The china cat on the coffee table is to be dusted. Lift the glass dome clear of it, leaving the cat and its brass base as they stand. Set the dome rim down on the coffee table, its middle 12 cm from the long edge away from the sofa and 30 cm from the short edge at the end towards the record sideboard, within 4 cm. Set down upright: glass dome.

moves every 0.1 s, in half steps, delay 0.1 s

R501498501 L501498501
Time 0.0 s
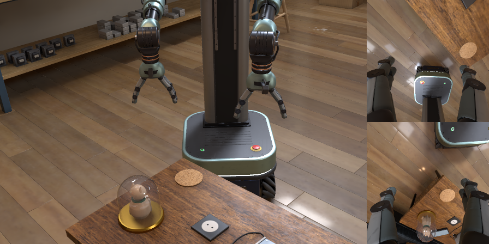C529 R466674612500600500600500496126t500425646i512574647m488574647e470596689 L554667560500600500400500504126t500575645i512426647m488426647e574578630

Rt500498499i500503499m500503499
Rt500490494i500510495m500510495
Rt500481487i500520488m500520488
Rt500477482i500525484m500525484
Rt500481485i500521486m500521486
hold
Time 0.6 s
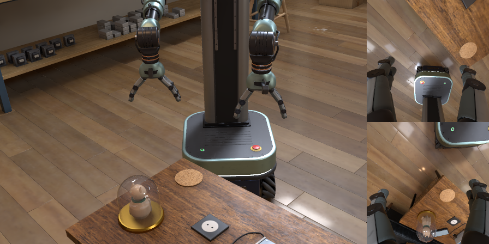C529 R466674612500600500600500496126t500406632i512594635m488594635e470596689 L554667560500600500400500504126t500575645i512426647m488426647e574578630

hold
hold
R500496500i500500499m500500499
R497488489497498500500 L504498501
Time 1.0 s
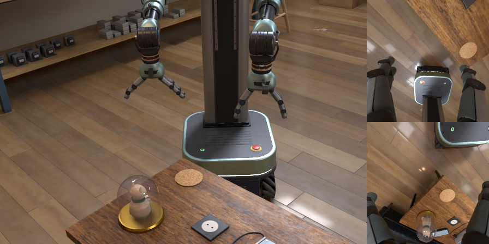C529 R466674612500600500600500496126t500398626i512602629m488602629e470596689 L554667560500600500400500504126t500575645i512426647m488426647e574578630

R494476472494498500500 L509496503
R488462452492496500500 L516496504
R484450436489494497500 L523496503
R481440425486490497500 L531498503
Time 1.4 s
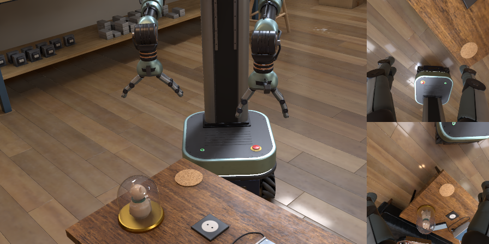C529 R464668603501600495600499499126t500398626i512601629m488601629e467596685 L556667560500600500400500504126t500575645i512426647m488426647e576579632

R480432415480488497500 L537496503
R481434417477486497500 L538496504
R478432417477486497500 L541494504
R480434418477486497500 L545494503
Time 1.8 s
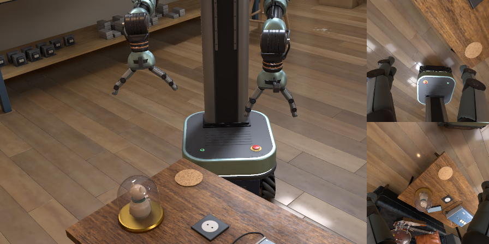C529 R460654585504598481600497508126t500398626i512601629m488601629e461594676 L564666561500600500400500504126t500575645i512426647m488426647e579582634

R478434417476486496500 L547494504
R478434417473484496500 L550496504
R478432417473484496500 L547494504
R480434418475486497500 L545494503
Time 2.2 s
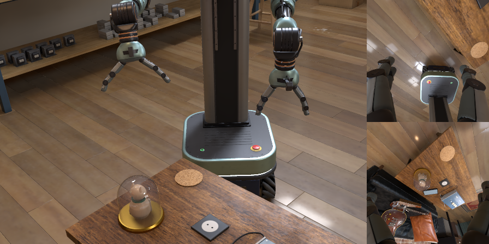C529 R455641567510593465598497519126t500398626i512601629m488601629e454591668 L573666561500600500400500504126t500575645i512426647m488426647e584585637

R480434415476486496500 L544496504
R480434415477486497500 L542496503
R478432414477488497500 L540496503
R481438422482490499500 L533496501
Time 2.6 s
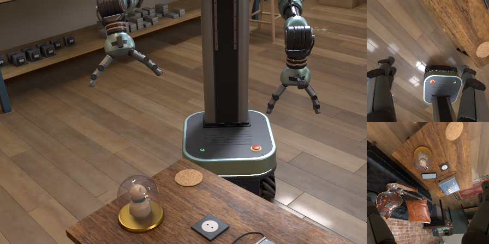C529 R451628549516586452596499529126t500398626i512601629m488601629e449586657 L582665561500600500400500504126t500575645i512426647m488426647e589586638

R483444432486492497500 L525496503
R487456448490494499500 L520496503
R491470466 L511496503
R498484484497500500500 L506498503
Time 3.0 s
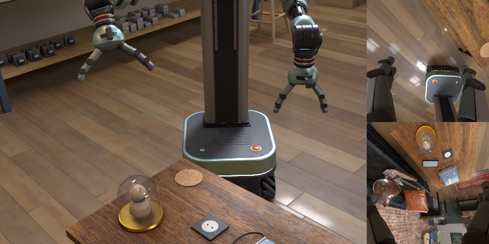C529 R448619538519582446594500533126t500398626i512601629m488601629e448582647 L586665561500600500400500504126t500575645i512426647m488426647e592587638

hold
R501498501 L501498501
hold
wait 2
R501496504
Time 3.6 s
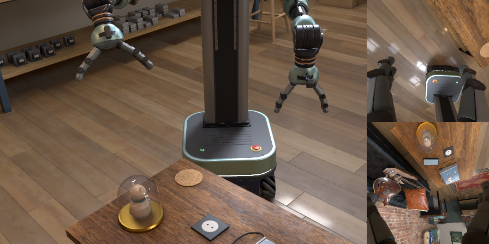C529 R448618537519582446594500533126t500398626i512601629m488601629e448582647 L586665561500600500400500504126t500575645i512426647m488426647e592587638

L500496503
R501496504
hold
L501498501
hold
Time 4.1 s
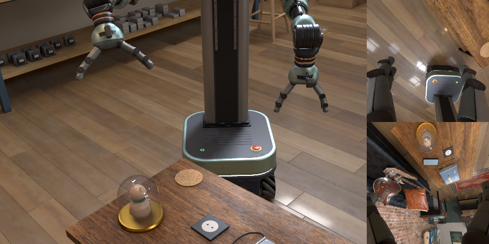C529 R448618537519582446594500533126t500398626i512601629m488601629e448582647 L586664561500600500400500504126t500575645i512426647m488426647e592587639

R501500501 L501500501
R501504501e501506496 L501506501e500506497
R501514501e501516496 L501514501e500516497
R501524501e501526496 L501524501e501526499
R501532501e501534496 L501532501e500534497
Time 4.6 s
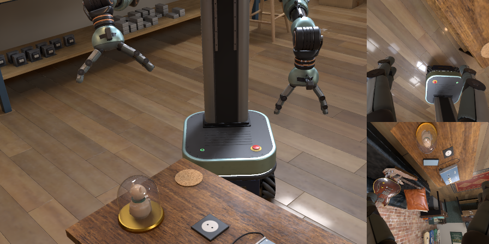C529 R448621537519582446594500533126t500398626i512601629m488601629e448585647 L586668561500600500400500504126t500575645i512426647m488426647e592590639

R501538501e500540497 L501540501e500540497
R501544501e501544499 L501546501e500542497
R500554503e504546499 L501554501e500542494
R500552503e504546499 L501552501e500542494
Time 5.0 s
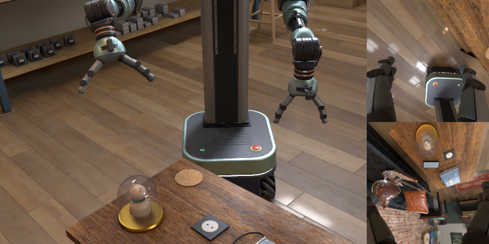C529 R448631537519582446594500533126t500398626i512601629m488601629e448594647 L586677561500600500400500504126t500575645i512426647m488426647e592598638

R501546501e503544497 L500546503e500542497
R501538501e501542496 L500540503e500542497
R501540501e501542496 L500542503e500542497
R500540503e500544497 L501540501e500544497
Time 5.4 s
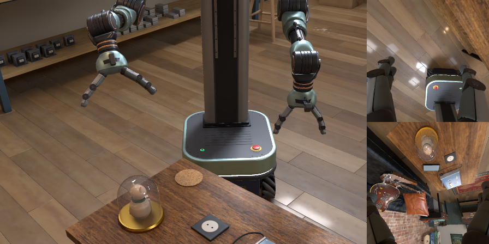C529 R448641537519582446594500533126t500398626i512601629m488601629e449603647 L586687562500600500400500504126t500575645i512426647m488426647e592607638

R501540501e500542497 L500538500e500542497
R501542501e501544499 L501544501e500542497
R501542501e500544497 L500544503e500542497
R500544503e500544497 L501544501e500544497
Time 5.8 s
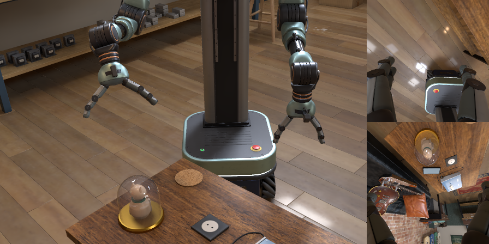C529 R448650537519582446594500533126t500398626i512601629m488601629e449612647 L586696562500600500400500504126t500575645i512426647m488426647e592616638

R500540503e500544497 L500540500e500544497
R501542501e500544497 L501544501e500544497
R501540501e501544496 L501542501e500544497
R501542501e503544497 L500544503e500544497
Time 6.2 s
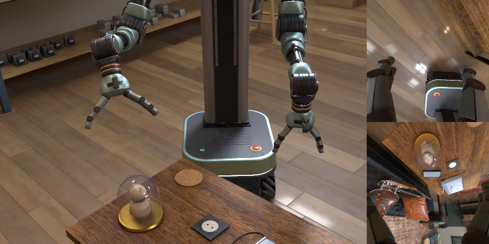C529 R448659537519582446594500533126t500398626i512601629m488601629e449621647 L586705561500600500400500504126t500575645i512426647m488426647e592626638

R501540501e500544497 L500540500e500544497
R501544501e501544499 L500544503e500544497
R501542501e500544497 L501542501e500542497
R501540501e500542497 L501542501e500542497
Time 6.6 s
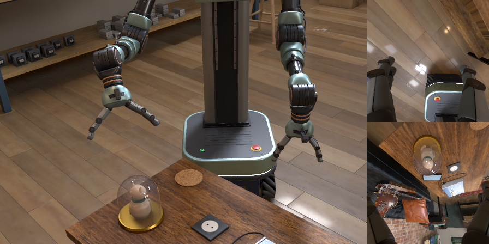C529 R448668537519582446594500533126t500398626i512601629m488601629e449630647 L586715562500600500400500504126t500575645i512426647m488426647e592635638

R501540501e500542497 L500540500e500544497
R499542501e500544497 L500542500e500544497
R499542501e500544497 L501542501e500544497
R501544501e501544499 L501544501e500544497
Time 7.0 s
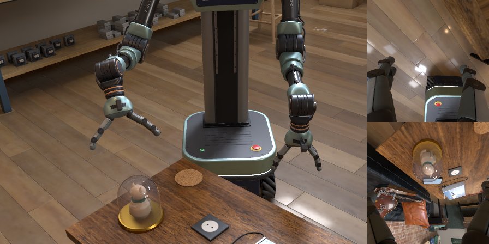C529 R448677537519582446594500533126t500398626i512601629m488601629e448639647 L586723561500600500400500504126t500575645i512426647m488426647e592644638

R501542501e501544499 L500544503e500544497
R501540501e501544499 L499542501e499542499
R500538503e500542497 L500538500e500542500
R501534501e500542497 L501534501e500544500
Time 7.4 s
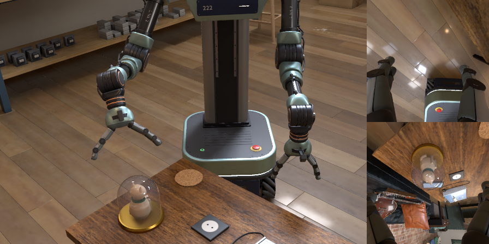C529 R448686537519582446594500533126t500398626i512601629m488601629e448648647 L586732561500600500400500504126t500575645i512426647m488426647e592653638

R501526501e499538496 L501526501e500540503
R500516500e499526496 L501520501e500528500
R500508500 L500508500e500512497
hold
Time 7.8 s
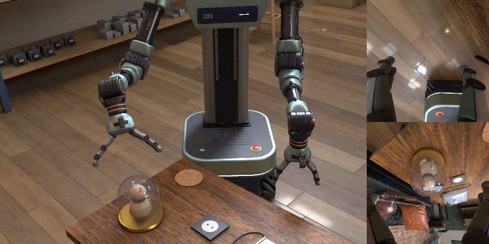C529 R448690537519582446594500533126t500398626i512601629m488601629e448654647 L586737561500600500400500504126t500575645i512426647m488426647e592659639

hold
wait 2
R501500501t500501501i500499501m500499501
R506512491t500509508i500489506m500489506
R510528476t500512510i500487508m500487508
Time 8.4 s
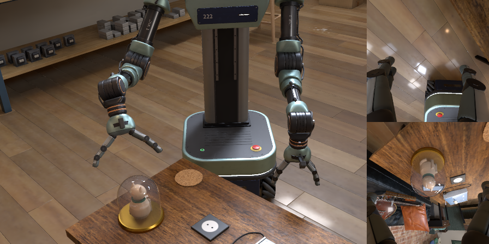C529 R448691537519582446594500533126t500399626i512601630m488601630e449654646 L586737562500600500400500504126t500575645i512426647m488426647e592659639

R515546459t500512510i500487508m500487508
R518558448t500504503i500499501m500499501
R519562446t500513507i500491505m500491505
R519558452t500503502i500499501m500499501
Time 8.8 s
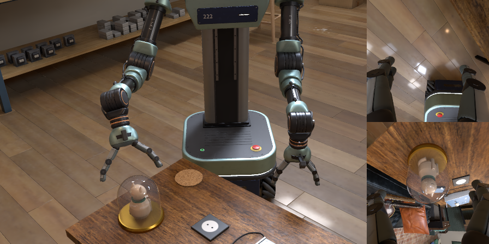C529 R451701528519582446594500533126t500410636i512589637m488589637e456651636 L586737562500600500400500504126t500575645i512426647m488426647e592659639

R515544465499498501500t500513507i500490505m500490505
R511530477t500498500i500499501m500499501
R504514490t500507503i500493503m500493503
Rt500495498i500502500m500502500
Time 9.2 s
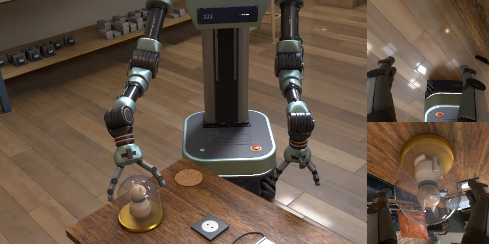C529 R454710521520582446594500534126t500418641i512583640m488583640e459646629 L586737562500600500400500504126t500575645i512426647m488426647e592659639

hold
hold
Rt500504502i500497502m500497502
Rt500507504i500494504m500494504
Ri500494504m500494504
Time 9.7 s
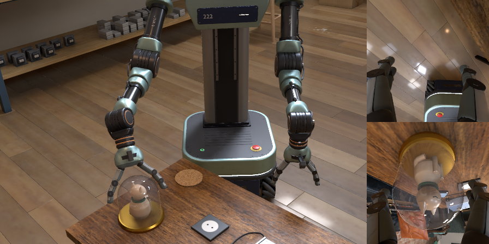C529 R454710521519582446594500534126t500416641i512583641m488583641e459646629 L586737562500600500400500504126t500575645i512426647m488426647e592659639

Ri500494503m500494503
Rt500503501i500493503m500493503
Rt500503502i500493503m500493503
Ri500496502m500496502
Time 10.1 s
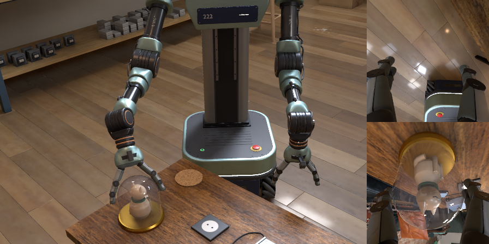C529 R454710521519582446594500534126t500422644i512576645m488576645e459646629 L586737562500600500400500504126t500575645i512426647m488426647e592659639

Rt500502502i500496501m500496501
Rt500504501i500495500m500495500
Rt500505500i500495500m500495500
Rt500505500i500496500m500495500
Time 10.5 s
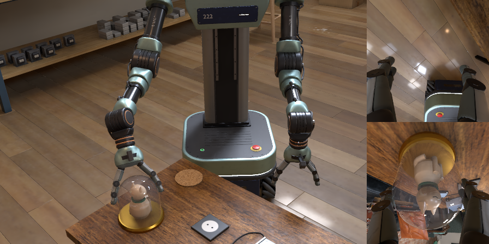C529 R454710521519582446594500534126t500426646i512570647m488570647e459646629 L586737562500600500400500504126t500575645i512426647m488426647e592659639

Rt500499500i500495500m500501500
Rt500503502i500497501m500497501
Rt500513504i500492502m500491503
Rt500523505i500487503m500484503
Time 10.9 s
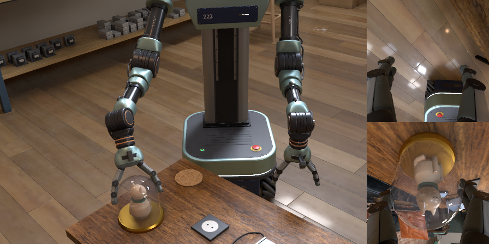C529 R454710521519582446594500534122t500428646i512567647m488568647e459646629 L586737562500600500400500504126t500575645i512426647m488426647e592659639

Rt500524505i500484504m500483504
R501496501t500522504i500482503m500481503
R501490501
R500482500
R500462500
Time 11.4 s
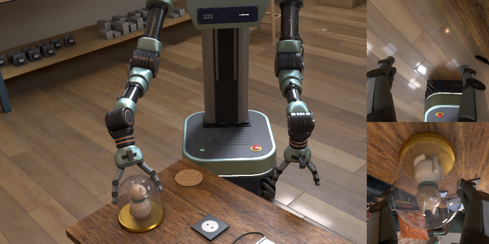C529 R454709521519582446594500534121t500429646i512566647m488567647e459646629 L586737562500600500400500504126t500575645i512426647m488426647e592659639

R500442503
R501416501
R499402501
R500396500
